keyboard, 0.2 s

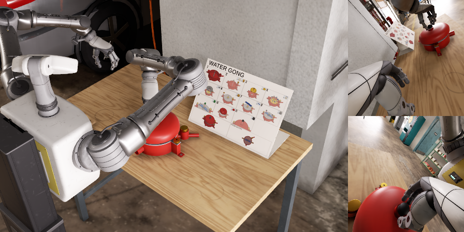R -119 1119 1436, 0 100 0, -3 0 -100, 38, tips 14 23 134, 26 78 135, 7 78 135, -11 43 71. L -364 1095 1787, 0 100 0, -98 0 21, 49, tips 13 -18 134, 25 -84 135, 7 -83 135, -11 -43 71. Base. Camera 1273, -2 62 78, 100 3 0

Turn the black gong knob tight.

R> x11 thumb 1 5 0 index -1 -5 0 middle 0 -4 0
